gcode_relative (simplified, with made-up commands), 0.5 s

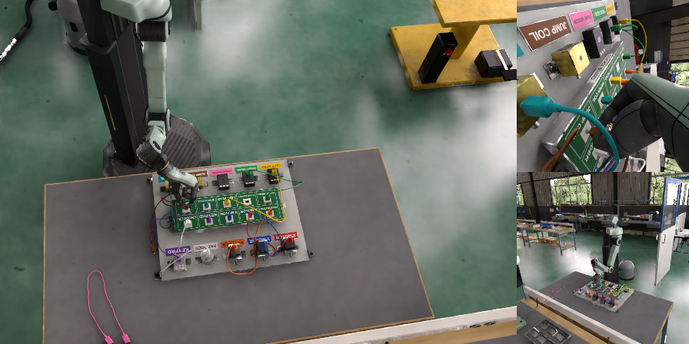R 437 -456 869, 32 -56 -76, 84 54 -4, 0, tips 17 42 148, 21 69 151, 8 54 75, -14 52 67. Base. Camera 901 -1220 2754, -13 47 -87, 92 39 8

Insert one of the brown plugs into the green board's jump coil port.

G91 G1 X2.3 Y0.9 Z0.5 A0.0 B0.0 C0.0 S0.0
M100 (thumb) -0.1 -7.8 2.8
M100 (index) -1.2 7.8 3.0
